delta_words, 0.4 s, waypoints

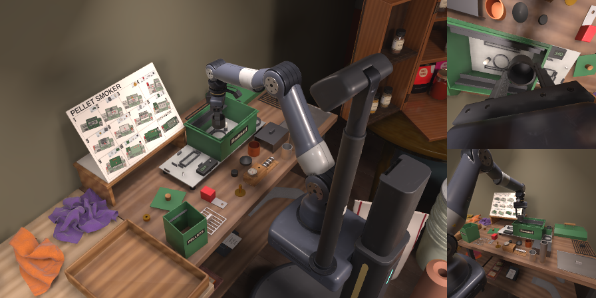R -34 1062 1388, 0 100 0, -13 0 -99, 55. Base. Camera 1278, -1 66 75, 100 1 0

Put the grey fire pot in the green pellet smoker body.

R left 4 down 84 away 85 tipaway 0 close 10 B500500500
